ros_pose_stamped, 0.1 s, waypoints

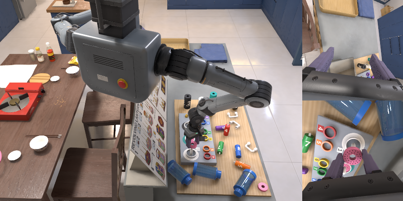R 161 -299 137, 0 0 -100, -81 59 0, 49. L 614 247 458, 55 -33 -76, 5 -90 43, 94. Base. Camera -821 -551 1304, 68 34 -65, 43 -90 -2
right_pose: {position: {x: 0.1605, y: -0.2991, z: 0.1367}, orientation: {x: -0.454, y: 0.891, z: 0.001, w: 0.001}}
right_gripper: {position: 0.0485}
left_pose: {position: {x: 0.6143, y: 0.2470, z: 0.4585}, orientation: {x: 0.935, y: 0.089, z: 0.277, w: 0.205}}
left_gripper: {position: 0.0940}
base: {forward: 0.0000, left: 0.0000, turn_left: 0.000}

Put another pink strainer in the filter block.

right_pose: {position: {x: 0.1601, y: -0.2962, z: 0.1168}, orientation: {x: -0.447, y: 0.894, z: 0.001, w: 0.001}}
right_gripper: {position: 0.0425}
left_pose: {position: {x: 0.6146, y: 0.2469, z: 0.4589}, orientation: {x: 0.934, y: 0.089, z: 0.277, w: 0.205}}
base: {forward: -0.0001, left: 0.0001, turn_left: 0.000}
